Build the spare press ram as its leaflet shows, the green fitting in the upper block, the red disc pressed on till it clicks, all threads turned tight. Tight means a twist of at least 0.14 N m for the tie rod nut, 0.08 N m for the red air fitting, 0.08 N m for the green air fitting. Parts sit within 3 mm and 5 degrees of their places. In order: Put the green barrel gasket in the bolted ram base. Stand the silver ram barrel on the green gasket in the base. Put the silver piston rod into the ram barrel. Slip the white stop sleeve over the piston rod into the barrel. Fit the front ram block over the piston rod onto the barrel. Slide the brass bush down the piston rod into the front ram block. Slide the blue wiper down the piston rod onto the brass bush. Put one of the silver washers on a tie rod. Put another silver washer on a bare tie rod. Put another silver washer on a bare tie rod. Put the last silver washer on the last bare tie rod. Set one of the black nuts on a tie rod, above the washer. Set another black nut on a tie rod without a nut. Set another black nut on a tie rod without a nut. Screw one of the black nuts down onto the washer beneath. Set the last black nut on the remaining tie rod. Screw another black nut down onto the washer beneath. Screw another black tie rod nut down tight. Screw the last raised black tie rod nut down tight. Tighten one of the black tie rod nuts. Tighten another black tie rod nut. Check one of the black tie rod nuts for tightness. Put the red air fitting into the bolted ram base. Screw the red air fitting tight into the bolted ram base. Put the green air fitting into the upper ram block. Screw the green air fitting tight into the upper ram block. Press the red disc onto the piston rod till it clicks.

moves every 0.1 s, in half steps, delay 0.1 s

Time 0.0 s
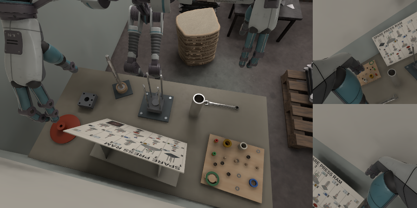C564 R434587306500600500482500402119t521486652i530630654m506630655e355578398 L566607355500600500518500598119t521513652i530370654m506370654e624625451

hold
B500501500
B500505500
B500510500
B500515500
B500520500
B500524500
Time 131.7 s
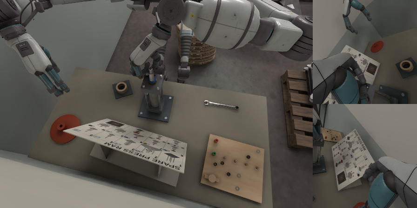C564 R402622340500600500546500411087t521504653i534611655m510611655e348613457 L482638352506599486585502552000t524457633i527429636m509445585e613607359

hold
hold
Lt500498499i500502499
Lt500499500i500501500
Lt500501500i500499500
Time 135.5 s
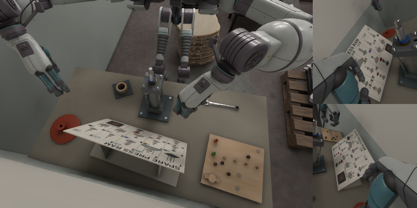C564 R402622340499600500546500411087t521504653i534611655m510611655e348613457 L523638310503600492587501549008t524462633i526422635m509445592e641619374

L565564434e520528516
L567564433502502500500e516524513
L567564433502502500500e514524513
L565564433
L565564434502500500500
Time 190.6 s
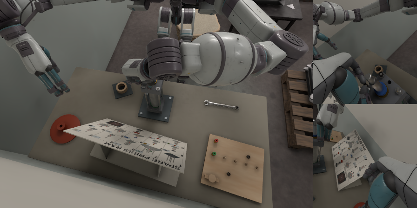C564 R402622340499600500546500411087t521504653i534611655m510611655e348614457 L476635339500600501588500452000t525457634i528430635m509444581e598615353

L505506497499500494500
L500508498499500496500
L500510500
L500510500
L502508500
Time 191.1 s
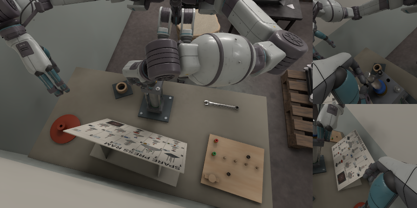C564 R402622340500600500546500411087t521504653i534611655m510611655e348614457 L477636339503600501588498452000t524457634i528430635m509444581e598615353

L500500500
hold
hold
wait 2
Li500503499
Lt500499499i500501499
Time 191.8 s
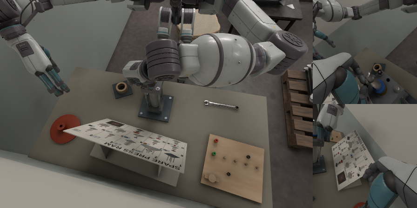C564 R402622340499600500546500411087t521504653i534611655m510611655e348614457 L477637339503600500588498452000t524457633i528429635m509444581e597615353

Lt500501500i500499500
hold
Lt500501500i500499500
Lt500503500i499495500m500501505
Lt500505500i499493500m500500507
Lt500503500m500500508
Lm500500507
Lt501500500
hold
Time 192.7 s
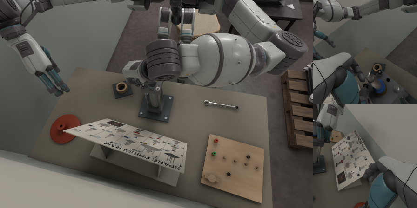C564 R402622340499600500546500411087t521504653i534611655m510611655e348614457 L477637339503600500588498452007t523461633i527422635m509445590e597615353

Lm500500501
hold
Lm500500501
hold
L500498500
L500486500
L502470498t500501500i500499500
L512462490500494500500
L524464480500486500500
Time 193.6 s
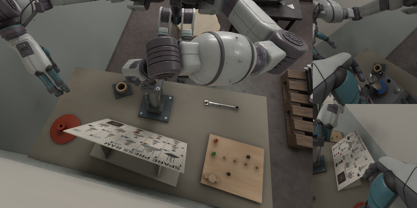C564 R402622340499600500546500411087t521504653i534611655m510611655e348614457 L477634339503600500588498452008t524461633i527422635m509445593e597614353

L544482461500476500500e542486514
L563502444500468502500e567494522
L575524434500462502500
L577538435500460502500
L575548434500460500500
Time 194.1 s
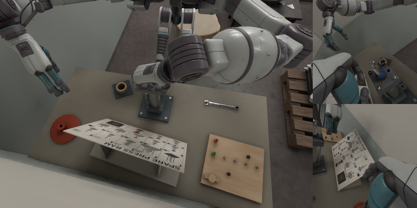C564 R402622340500600500546500411087t521504653i534611655m510611655e348614457 L489631328502600501596498473009t524462633i527421635m509445593e609612357

L573548434498460500500e570520531
L573550434498460502500e565512532
L575548434498460502500
L577548435500460502500
L575550434500460500500
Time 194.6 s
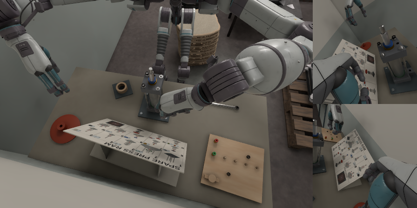C564 R402622340500600500546500411087t521504653i534611655m510611655e348614457 L508643310501600502600499509009t524462633i527421635m509445593e626617364

L575550434498460500500e546512529
L573548436498460500500e542508528
L573546436498460500500e536512525
L573548436496460501500e531514522
L573554436498460500500e529516521
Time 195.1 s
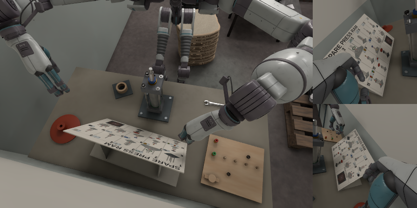C564 R402622340500600500546500411087t521504653i534611655m510611655e348614457 L527656293500600503590499544009t524462633i527421635m509445593e637621371

L571556436498462500500e523514518
L570560438498464500500e520516516
L570560439496464499500e516516513
L568562441496462499500e512518510
L566564441498462500500e509518508
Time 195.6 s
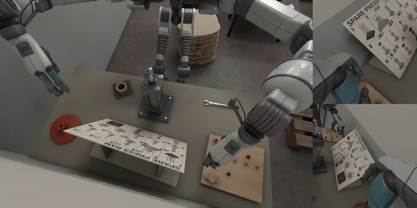C564 R402622340500600500546500411087t521504653i534611655m510611655e348614457 L546671277499600502570499572009t524462633i527421635m509445593e643625375

L563560442498466500500e505516505
L559556446498468500500
L546542458496474499500
L532532471498482498500
L515514484498490498500
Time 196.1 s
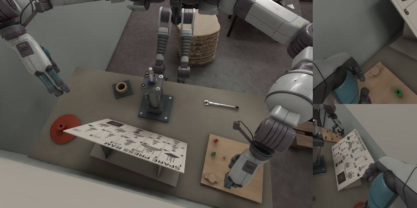C564 R402622340499600500546500411087t521504653i534611655m510611655e348614457 L561686262499600501545499589009t524462633i527421635m509445593e643630376

L503506494
hold
hold
L500510502
L500522502
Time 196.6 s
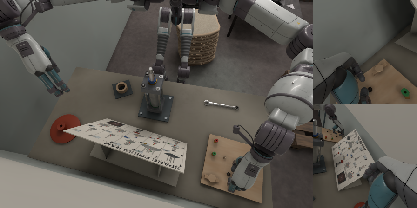C564 R402622340499600500546500411087t521504653i534611655m510611655e348614457 L563688260499600501541499591009t524462633i527421635m509445593e643631376

L500526502
L500524502
L498520502
L500518500
L500512500
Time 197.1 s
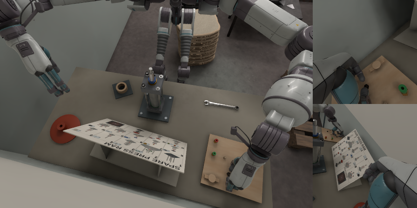C564 R402622340499600500546500411087t521504653i534611655m510611655e348614457 L563693261500600501541499591009t524462633i527421635m509445593e643633376

hold
hold
Lt500498500i500502500
Lt500495500i500505500
Li500505500
